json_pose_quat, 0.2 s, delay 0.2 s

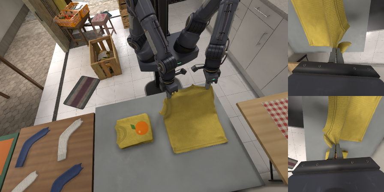R 478 -110 221, 18 -1 -98, 95 26 17, 2. L 477 119 222, 18 1 -98, -95 26 -17, 2. Base. Camera 866 -241 911, -53 -1 -85, 20 97 -14
{"right": {"position": [0.478, -0.110, 0.221], "rotation": [0.075, 0.606, 0.790, 0.053], "gripper": 0.002}, "left": {"position": [0.477, 0.119, 0.222], "rotation": [0.076, -0.608, 0.789, -0.051], "gripper": 0.002}, "base": [0.000, 0.000, 0.000]}

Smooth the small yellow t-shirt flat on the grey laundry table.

{"right": {"position": [0.470, -0.109, 0.217], "rotation": [0.105, 0.709, 0.697, 0.041], "gripper": 0.000}, "left": {"position": [0.470, 0.119, 0.218], "rotation": [0.106, -0.710, 0.695, -0.041], "gripper": 0.000}}
